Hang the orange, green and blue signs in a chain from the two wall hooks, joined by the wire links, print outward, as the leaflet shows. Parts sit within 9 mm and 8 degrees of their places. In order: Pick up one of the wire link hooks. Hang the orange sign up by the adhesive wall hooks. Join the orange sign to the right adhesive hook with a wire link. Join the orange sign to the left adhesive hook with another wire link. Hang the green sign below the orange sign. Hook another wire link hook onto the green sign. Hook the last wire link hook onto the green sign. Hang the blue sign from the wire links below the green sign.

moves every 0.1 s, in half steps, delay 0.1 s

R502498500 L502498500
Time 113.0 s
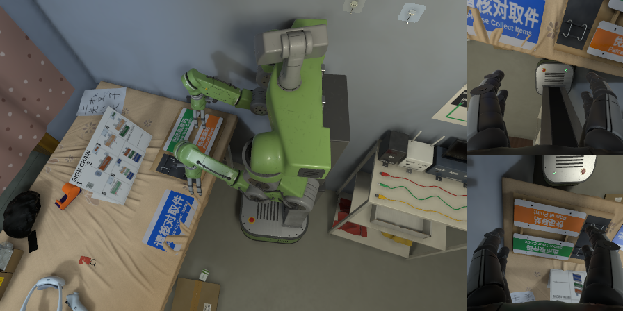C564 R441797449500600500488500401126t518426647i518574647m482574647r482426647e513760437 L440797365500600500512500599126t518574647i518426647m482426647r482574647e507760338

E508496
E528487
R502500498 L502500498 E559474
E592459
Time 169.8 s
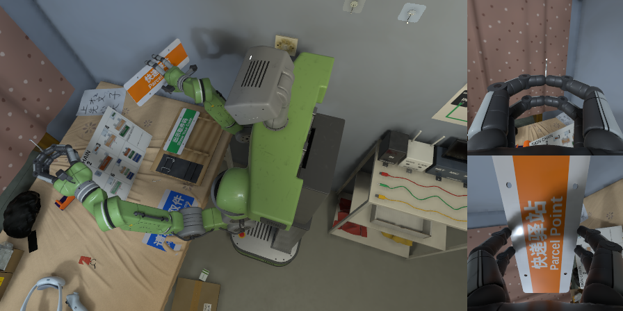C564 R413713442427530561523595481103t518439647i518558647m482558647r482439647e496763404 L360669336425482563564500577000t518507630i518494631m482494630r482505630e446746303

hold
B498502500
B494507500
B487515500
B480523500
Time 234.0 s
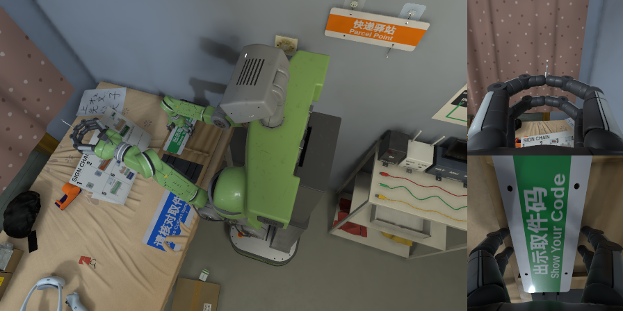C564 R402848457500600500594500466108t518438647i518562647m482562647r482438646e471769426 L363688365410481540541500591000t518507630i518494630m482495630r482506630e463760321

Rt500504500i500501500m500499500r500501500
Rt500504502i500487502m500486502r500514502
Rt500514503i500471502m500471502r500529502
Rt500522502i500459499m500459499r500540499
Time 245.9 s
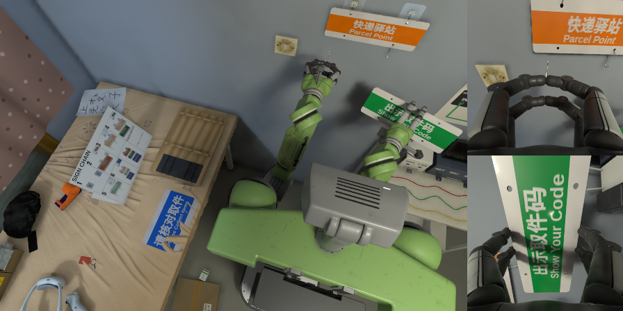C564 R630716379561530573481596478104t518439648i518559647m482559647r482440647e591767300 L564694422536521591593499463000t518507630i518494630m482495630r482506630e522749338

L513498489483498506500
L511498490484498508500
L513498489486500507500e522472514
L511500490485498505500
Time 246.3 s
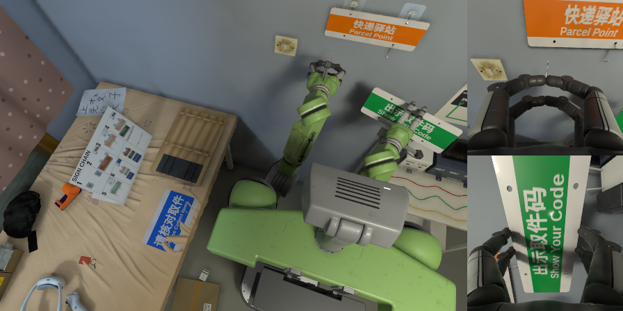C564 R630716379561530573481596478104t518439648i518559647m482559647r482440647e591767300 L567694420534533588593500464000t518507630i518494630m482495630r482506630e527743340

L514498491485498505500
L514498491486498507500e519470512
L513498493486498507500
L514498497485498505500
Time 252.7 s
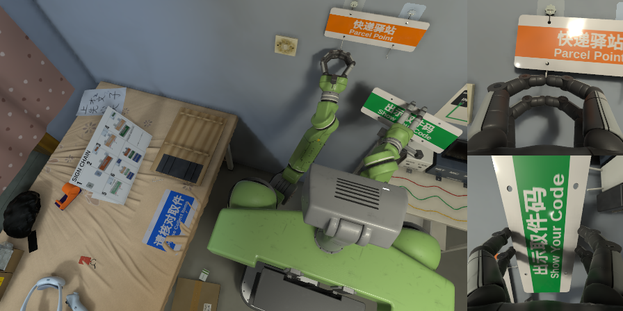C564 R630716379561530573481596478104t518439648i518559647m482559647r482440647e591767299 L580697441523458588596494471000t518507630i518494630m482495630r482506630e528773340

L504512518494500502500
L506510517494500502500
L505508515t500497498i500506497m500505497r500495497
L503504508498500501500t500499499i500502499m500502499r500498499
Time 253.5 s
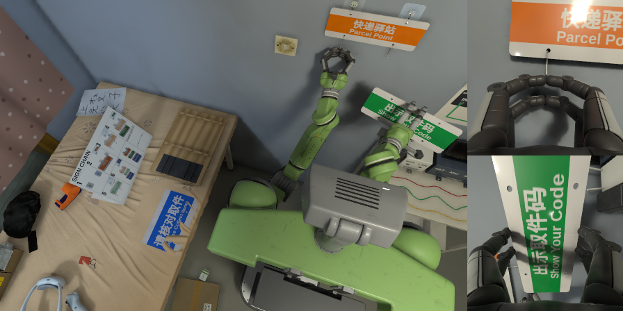C564 R630716379561530573481596478104t518439648i518559647m482559647r482440647e591767299 L581701446524462590596494472000t518508630i518493630m482493630r482508631e528772342

Lm500493500
Li500495500
hold
Lr500501500
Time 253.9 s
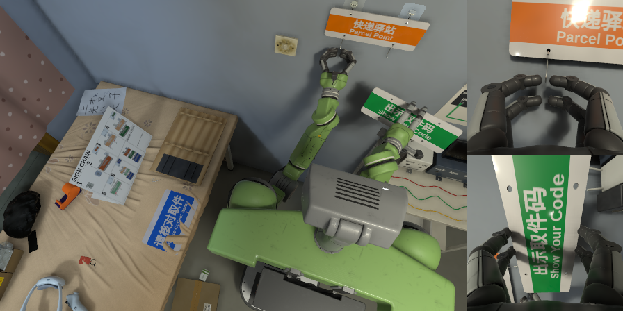C564 R630716379561530573481596478104t518439648i518559647m482559647r482440647e591767299 L581701446524462590596494472011t518514630i518486630m482486630r482513631e528772342

L496498495
L492506484
L489512470t500499500i500501500m500501500
L487516462
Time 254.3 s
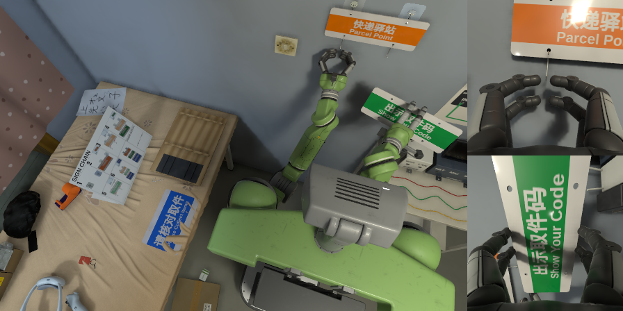C564 R630716379561530573481595478104t518439648i518559647m482559647r482440647e591767299 L580702443524463590596494472011t518514630i518486630m482486630r482514631e527773340

L483512457
L479510446
L474508437500502500500
L465510436497510503500
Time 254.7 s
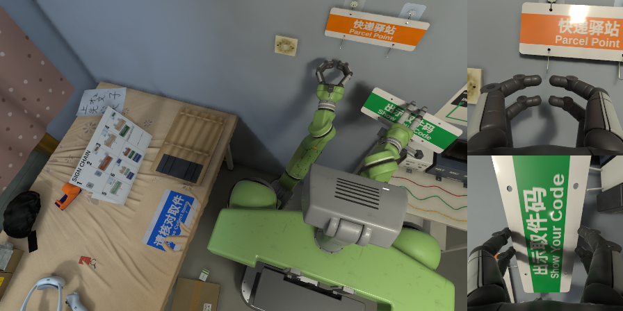C564 R630716379561530573481595478104t518439648i518559647m482559647r482440647e591767299 L576705433525463589596494471010t518513630i518487630m482487630r482514631e522778332

Rt500519501i499462499m499460499r499543498 L456506446494522506500
L457504466493530509500
L459502485493532509500
L465502495491534510500
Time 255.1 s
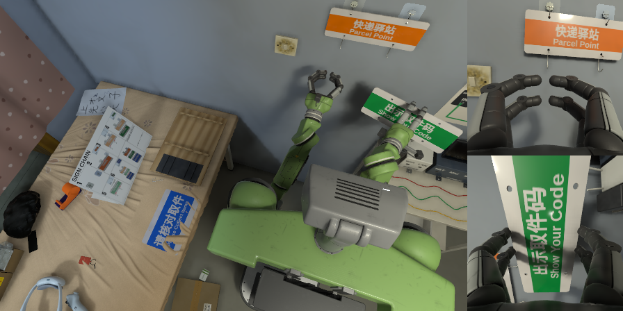C564 R629716378561530573481596478104t518439648i518559647m482559647r482440647e591767299 L569707425543469585589497454010t518513630i518487630m482487630r482514631e511779325

R499500503 L468502499491534512500
R489500512502498499500 L470500498493536511500
R475502526502494499500 L470500498493536509500
R460504544504488499500 L468500499491536510500
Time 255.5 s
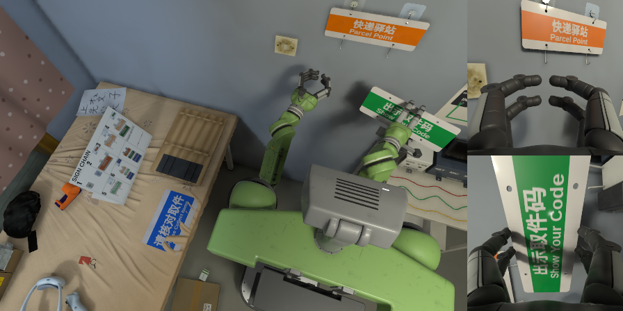C564 R627716382560529575481596478104t518439648i518559647m482559647r482440647e591767300 L563708425565478573575500434010t518513630i518487630m482487630r482514631e506776327

R449504560503486497500 L468500499491534510500
R442506569505484496500 L471498497493532509500
R438506572505482496500 L476500498494528508500
R439506574506482498500 L482500498494522506500
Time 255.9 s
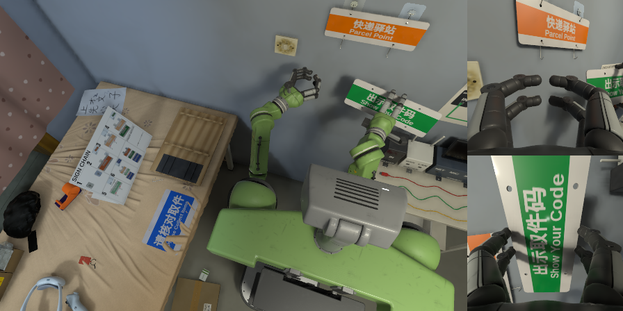C564 R615718396552526581486597478104t518439648i518559647m482559647r482440647e588767306 L557708425580487558559501419010t518513630i518487630m482487630r482514631e501773335

R439506574506482498500 L489498498495516504500
R438506572508480497500
R440506570507480495500 L499498496
R446506563505482496500
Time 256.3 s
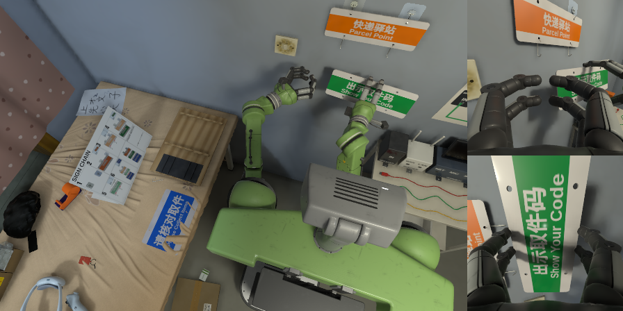C564 R602719413542522588490598480104t518439648i518559647m482559647r482440647e584767312 L555708425584489552553500415010t518513630i518487630m482487630r482514631e500771338

R454504556504486499500
R465502540504490499500
R477500525504492499500
R491500510
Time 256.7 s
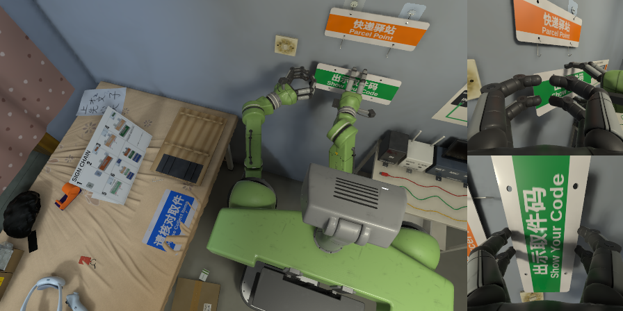C564 R594720423535520591493598481104t518439648i518559647m482559647r482440647e582766316 L555709425584489552553500415010t518513630i518487630m482487630r482514631e500771338

L502498495
hold
hold
R501498497
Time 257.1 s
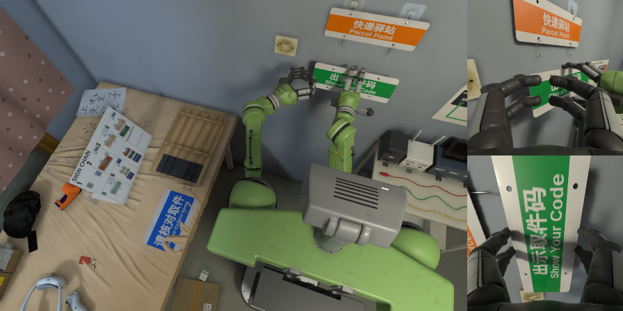C564 R594720423534519592493598482104t518439648i518559647m482559647r482440647e582766316 L555708424584489552553500415010t518513630i518487630m482487630r482514631e500771338

hold
L501498497
R503498497 L503498497
hold
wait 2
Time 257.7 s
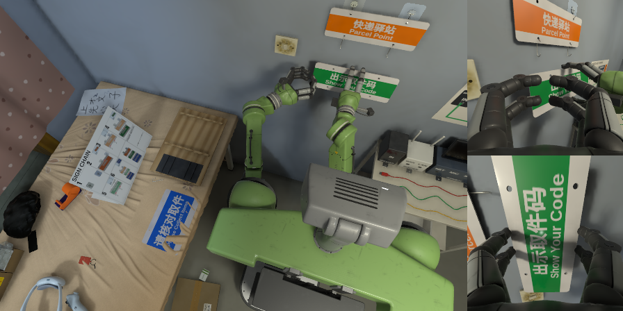C564 R594720423534519592493598482104t518439648i518559647m482559647r482440647e583766316 L556708424584489552553500415010t518513630i518487630m482487630r482514631e500771338

R503484501494500502500
R505470507489498504500
R507456513486498507500
R508452516484498508500
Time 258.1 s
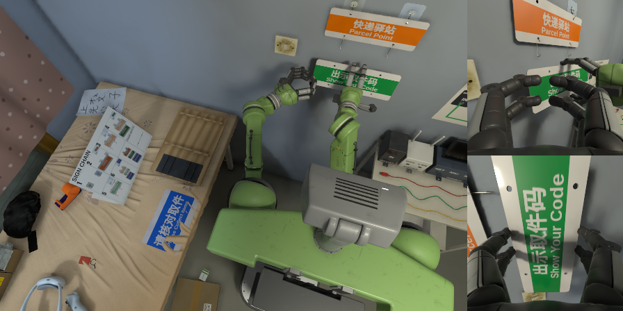C564 R594715425533526591491596475104t518439648i518559647m482559647r482440647e582759321 L556708424584489552553500415010t518513630i518487630m482487630r482514631e500771338

R510448516483498506500
R509450514483498506500
R505458509486500507500
R504470505489500506500
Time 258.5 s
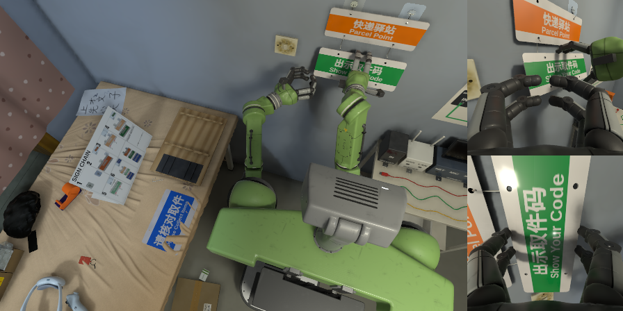C564 R596706429531540586486592463104t518439648i518559647m482559647r482440647e583745330 L556708425584489552553500415010t518513630i518487630m482487630r482514631e500771338

R504484501
hold
R502500499
R504502505
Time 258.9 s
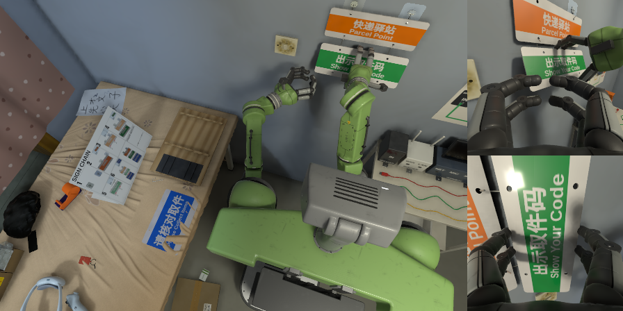C564 R596705430530541586486591462104t518439648i518559647m482559647r482440647e583742332 L556708424584489552553500415010t518513630i518487630m482487630r482514631e500771338

R505502507
R505502507
R504502505
R504502505
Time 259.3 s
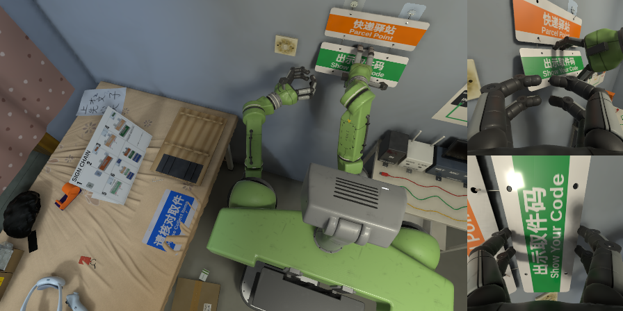C564 R597705432530541586486591462104t518439648i518559647m482559647r482440647e584742333 L556708425584489552553500415010t518513630i518487630m482487630r482514631e500771338

R503502503
R503502503
R503500501502500499500
R503500501504500499500
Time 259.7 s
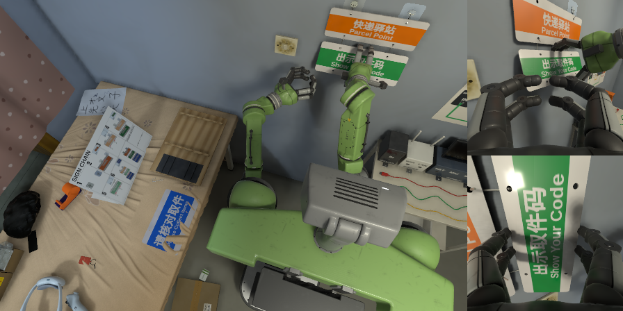C564 R598706433531540586486591462104t518439648i518559647m482559647r482440647e584742333 L556708424584489552553500415010t518513630i518487630m482487630r482514631e500771338

R502502499504500499500
R502502499504500499500
R501500497504500499500
R501498497504500499500
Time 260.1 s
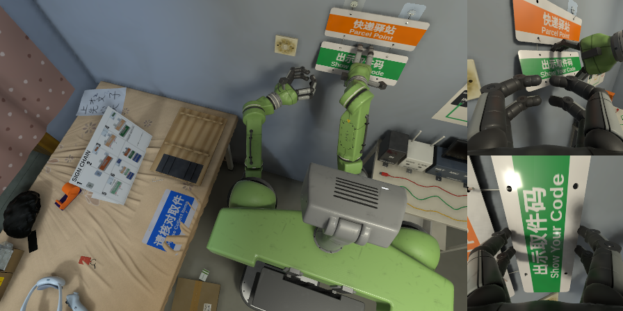C564 R598706434531538587487593464104t518439648i518559647m482559647r482440647e584744333 L556708424584489552553500415010t518513630i518487630m482487630r482514631e500771338

R501500497504500499500
R502500499504500499500
R502500499506500498500
R503500497
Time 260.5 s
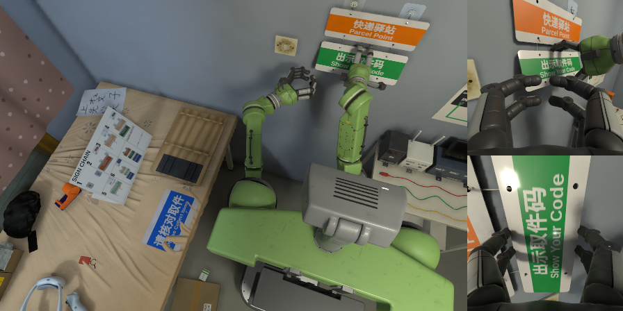C564 R598707434531535588488594467104t518439648i518559647m482559647r482440647e584746332 L556708424584489552553500415010t518513630i518487630m482487630r482514631e500771338

R501502497504500499500
R501500497504500499500
R502500499504500499500
R502500499504500499500
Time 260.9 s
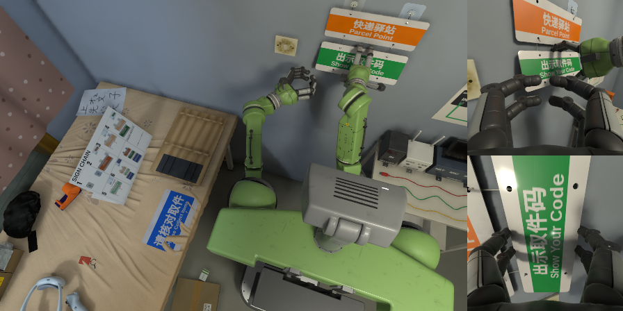C564 R598707435532533589489595469104t518439648i518559647m482559647r482440647e584747331 L556708424584489552553500415010t518513630i518487630m482487630r482514631e500771338

R502500499504500499500
R501500497506500498500
R501500497
R501500497504500499500
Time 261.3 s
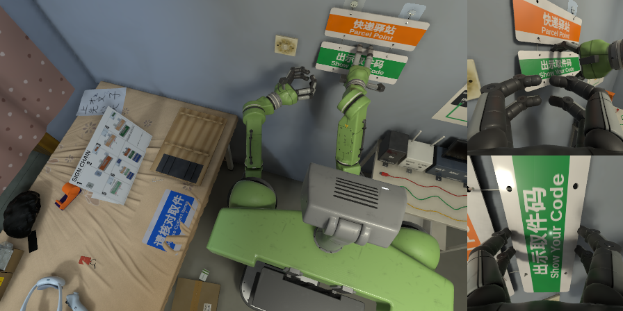C564 R598707435532530590490596472104t518439648i518559647m482559647r482440647e584749331 L556708424584489552553500415010t518513630i518487630m482487630r482514631e500771338

R503500497506500498500
R504500499
R502500499504500499500
R502500499506500498500
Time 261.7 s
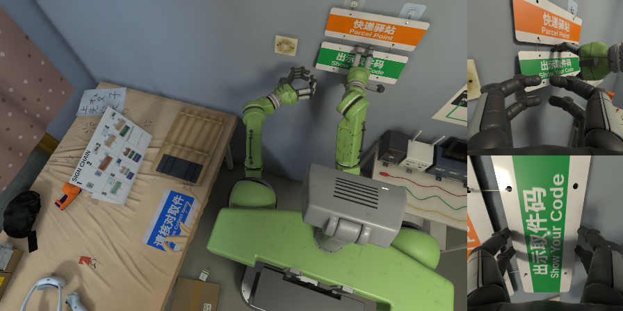C564 R598707435532527591491596475104t518439648i518559647m482559647r482440647e584751330 L556708424584489552553500415010t518513630i518487630m482487630r482514631e500771338

R502502499
R502502499504500499500
R501500497506500500500
R501500497506500500500
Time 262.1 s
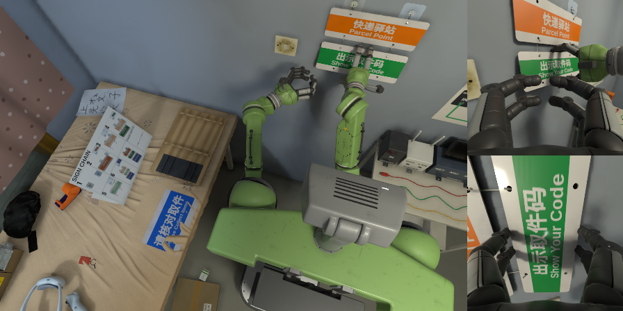C564 R598708436533523592492597478104t518439648i518559647m482559647r482440647e584753329 L556708424584489552553500415010t518513630i518487630m482487630r482514631e500771338

R502500499506500498500
hold
R502502499504500499500
R502500499506500498500
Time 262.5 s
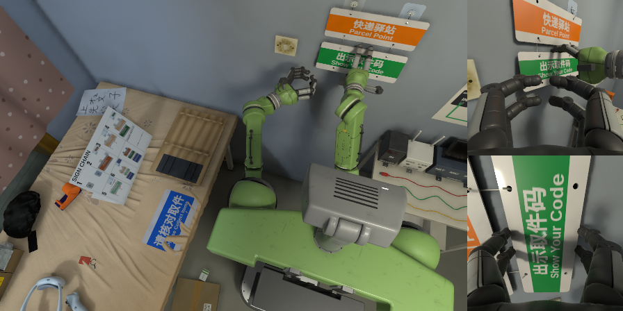C564 R599708436533520592493598481104t518439648i518559647m482559647r482440647e584755329 L556708424584489552553500415010t518513630i518487630m482487630r482514631e500771338

R502500499506500498500
R501500497506500498500
hold
hold
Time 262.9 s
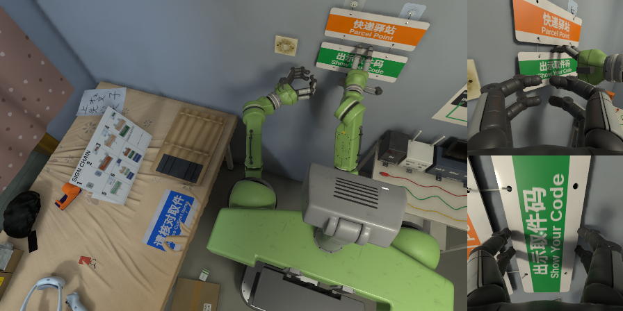C564 R599709437533516593494599485104t518439648i518559647m482559647r482440647e584757328 L556708424584489552553500415010t518513630i518487630m482487630r482514631e500771338

hold
hold
R502500499504500499500 L498502501501494502500
R503500501508500497500 L495504504499488503500
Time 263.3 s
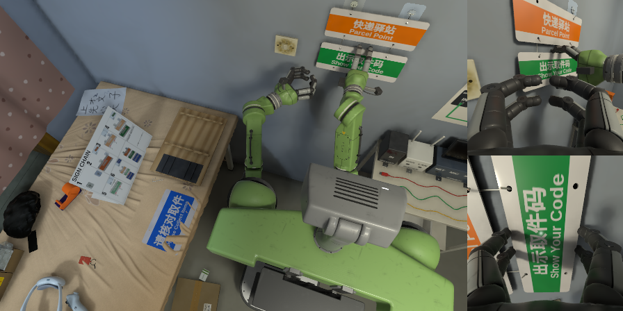C564 R599709437533515593494599486104t518439648i518559647m482559647r482440647e585757328 L555709425584490554554500416010t518513630i518487630m482487630r482514631e500771338

R503502503509500497500 L494508506497480503500
R505502502511500496500 L491510512497474503500
R504502501511500496500 L490514514496468506500
R503502501511500496500 L488514515496466506500
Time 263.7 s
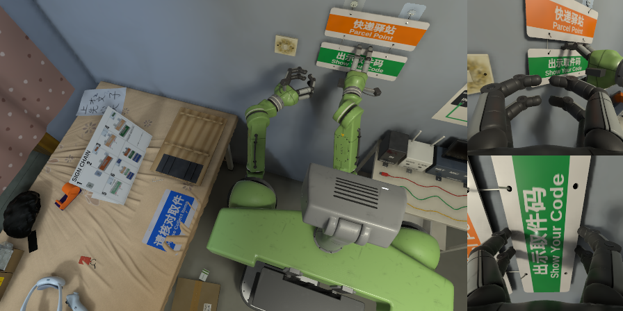C564 R599709438534508594497600493104t518439648i518559647m482559647r482440647e585760327 L553712428573494568568500427010t518513630i518487630m482487630r482514631e502772334

R503502503509500497500 L488512515496466506500
R503502503508500497500t501514502i499472501m499470501r499533501 L488514515495468504500
R502500499506500498500t500505501i500490502m500490502r500511502 L488514513495470504500
R501500496t500499500i500501500m500501500r500499500 L489510512497474503500
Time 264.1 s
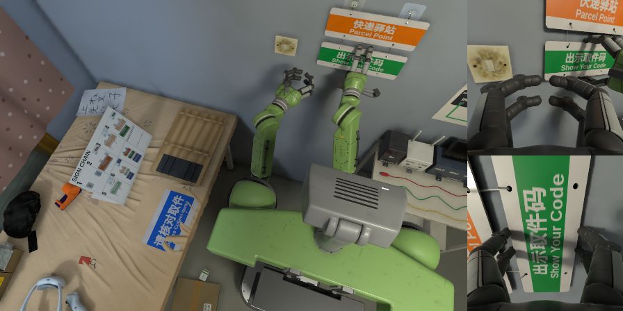C564 R600710439534502594499600498105t519438648i518559647m482559647r482439647e585763326 L550715432556499583583500444010t518513630i518487630m482487630r482514631e504773330

R495500479t500499500i500501500m500501500r500499500 L494506506499480503500
R489498462t500498500i500502500m500502500r500499500 L497504503499486503500
R482498447t500498500i500502500m500502500r500499500
R479500440t500496500i500505500m500505500r500496500
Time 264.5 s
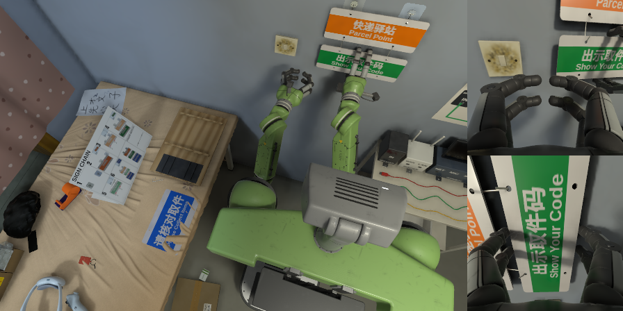C564 R597709433533501594499600499111t518435647i518562647m482562647r482435646e584765322 L549716434547500588588501453010t518513630i518487630m482487630r482514631e505773329

R474510426494500502500
R474520420487500505500i500504499m500504499
R479534433477500508500t500500499
R486550454470500511500
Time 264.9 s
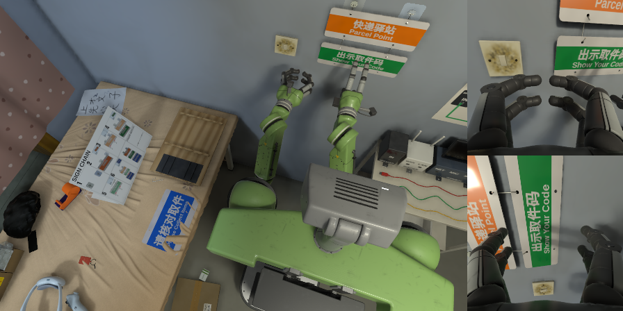C564 R592714418533510594496599490118t518432647i518566647m482567647r482432646e582769313 L548716434547500588588501453010t518513630i518487630m482487630r482514631e505773329

R492558471466500512500m500501500
R495560480464500513500
R499558484464502513500
R496558482462500513500
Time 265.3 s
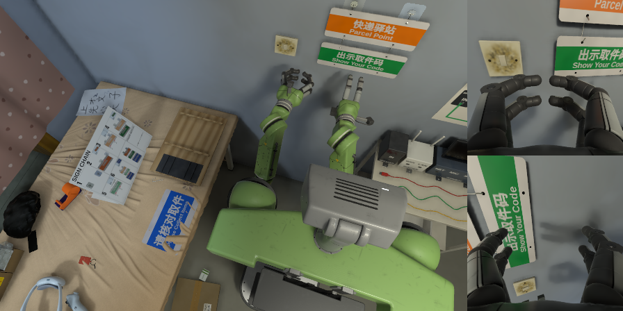C564 R591728413531536588488593466118t518432646i518567646m482568647r482432646e582766312 L549716434547500588588501453010t518513630i518487630m482487630r482514631e505773329

R495558480462500513500
R495558480464500513500
R496558482464500513500
R497558484464500513500
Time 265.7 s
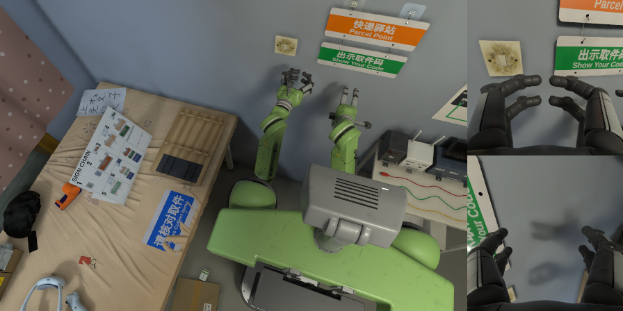C564 R589743409526563573479578441118t518432646i518567646m482568647r482432646e583762313 L549716434547500588588501453010t518513630i518487630m482487630r482514631e505773329

R499558484464500513500
R496560482464500513500
R496558482465500514500
R499560484464500513500
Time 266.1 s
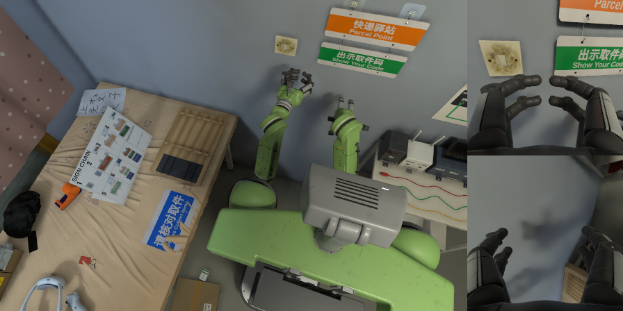C564 R589755406520579557473561425118t518432646i518567646m482568647r482432646e585758315 L549716434547500588588501453010t518513630i518487630m482487630r482514631e505773329

R499560484464500513500
R497560484466500512500
R497554484469500513500
R497546486472500510500t500504500i500497500m500497500r500503500
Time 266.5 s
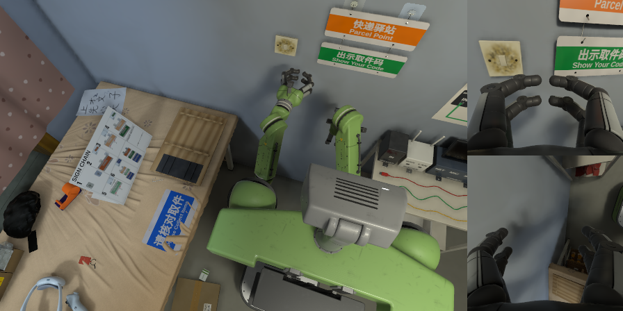C564 R588768402512593536469538413118t518432646i518567646m482568647r482432646e587754317 L549716434547500588588501453010t518513630i518487630m482487630r482514631e505773329

R499532490479500507500t500509500i500491500m500492500r500509500
R499522492487500505500t500512500i500488500m500488500r500512500
R500510494t500509500i500488500m500488500r500512500
R501504496498500501500t500506500i500488500m500488500r500512500
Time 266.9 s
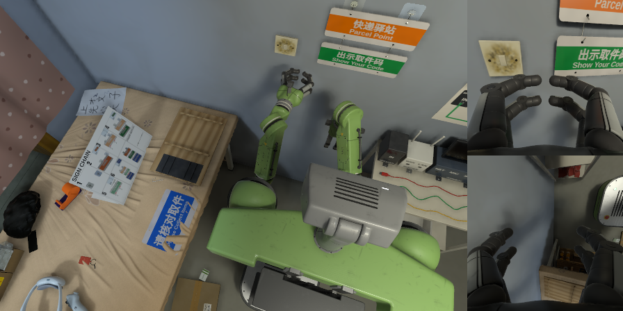C564 R587773401509596525468527409095t518444646i518555646m482556647r482444647e588752319 L549716434547500588588501453010t518513630i518487630m482487630r482514631e505773329

Rt500504500i500488499m500488500r500512500
Rt500505500i500488495m500488496r500512496
Rt500507500i500487489m500488491r500512491
Rt500508499i500487485m500487485r500513485
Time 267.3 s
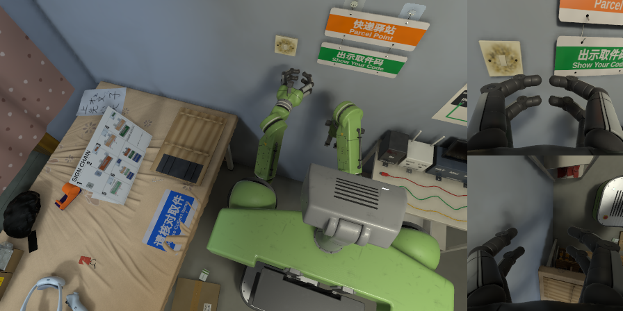C564 R587773401509596525468526409073t518450646i518539642m482540643r482460643e588752319 L549716434547500588588501453010t518513630i518487630m482487630r482514631e505773329

Rt500509496i500489489m500489488r500511488
Rt500509492i500490494m500490492r500511492
Rt500510489i500490499m500490498r500510498
Rt500512488i500488499m500490499r500511499
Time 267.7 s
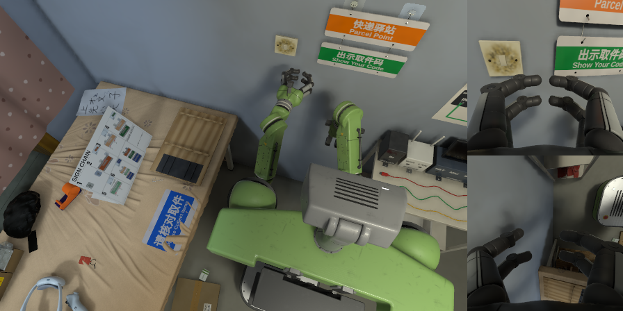C564 R587773401509596525468526409047t518463639i518526631m482527631r482474631e588752319 L549716434547500588588501453010t518513630i518487630m482487630r482514631e505773329

Rt500510492i500488500m500488500r500512500
Rt500508496i500495500m500490500r500507500
Rt500507499i500495500m500495500r500505500
Rt500509500m500496500r500504500
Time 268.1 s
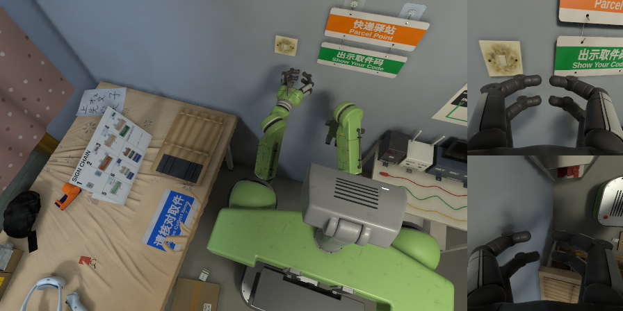C564 R587773401509596525468526409025t518475631i518516631m482515631r482484631e588752319 L549716434547500588588501453010t518513630i518487630m482487630r482514631e505773329

Rt500512500r500503500
Rt500503498i500494497m500493497r500506497
Rt500505496i500488494m500488494r500512494
Rt500503500i500500501m500501500r500499500
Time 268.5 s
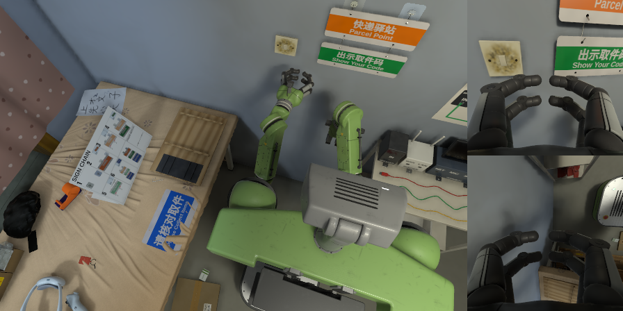C564 R587773401509596525468526409007t518484628i518507627m482507627r482493627e588752319 L549716434547500588588501453010t518513630i518487630m482487630r482514631e505773329

Rt500504500i500499500m500499500r500502500 B501500502
Rt500502502i500507503m500506503r500494503 B502500506
R499498498i500504502 B504499513
Rt500500501 B507499520
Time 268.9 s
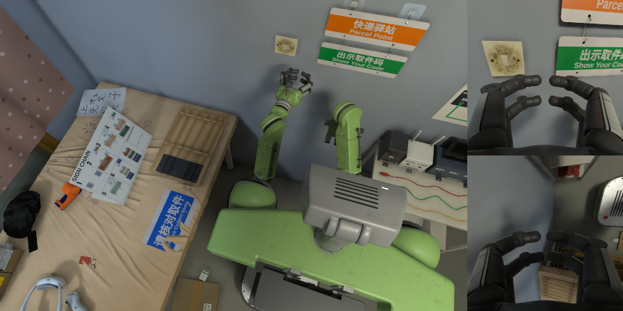C564 R585773402508596525469527409008t518487630i518512630m482511630r482488630e587752321 L546716435545500589589501455010t518513630i518487630m482487630r482514631e504773329

B510498527
L500500500 B512498534
B514498541
B517498547
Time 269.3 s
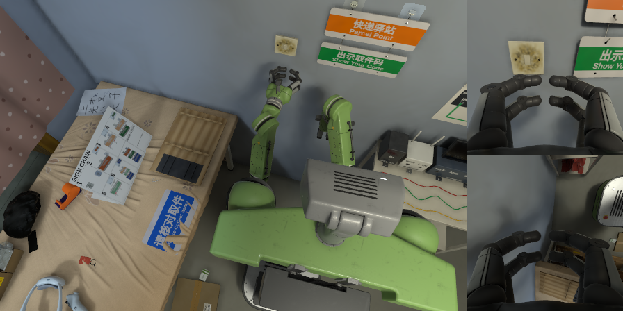C564 R575773411506596526478526406010t518487630i518513631m482513630r482487630e584752330 L533716439537500593593501463010t518513630i518487630m482487630r482514631e501773330

B519498553
B520498558
B522497564
B524497569
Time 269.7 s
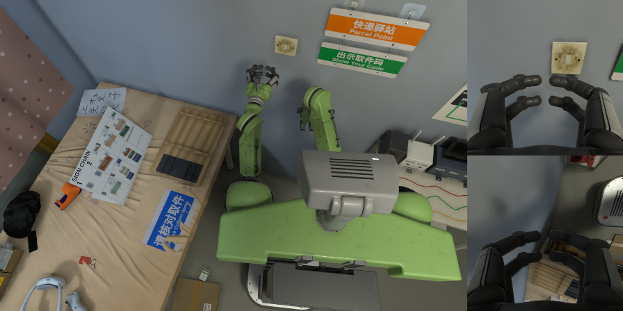C564 R554773422501596526494526404010t518487630i518513631m482513630r482487630e577752344 L508716444521500598598501479010t518513630i518487630m482487630r482514631e495773330

B526497573
B527497576
B528497579
B529497582
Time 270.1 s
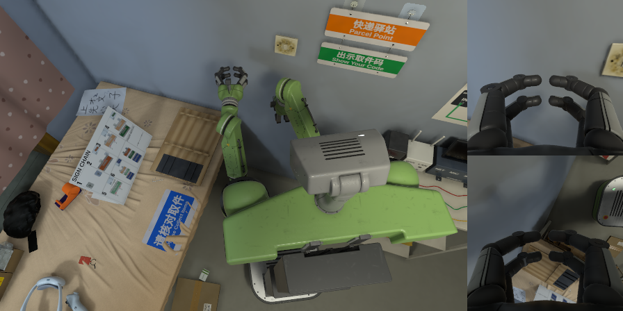C564 R525773433496596526516526405010t518487630i518513631m482513630r482487630e564752361 L475716443499500600600501501010t518513630i518487630m482487630r482514631e487773330

B530497585
B530497587
B530498587
B531498588
